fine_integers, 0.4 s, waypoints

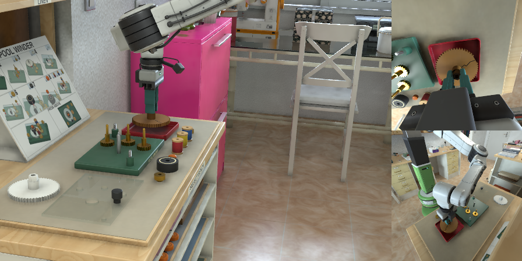R 732 -239 89, 0 0 -100, 0 -100 0, 17. Base. Camera 281 1294 554, 19 -93 -32, -98 -21 3
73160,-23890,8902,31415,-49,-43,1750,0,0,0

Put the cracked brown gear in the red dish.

73157,-23854,7153,31419,-49,-47,0,-5,5,3
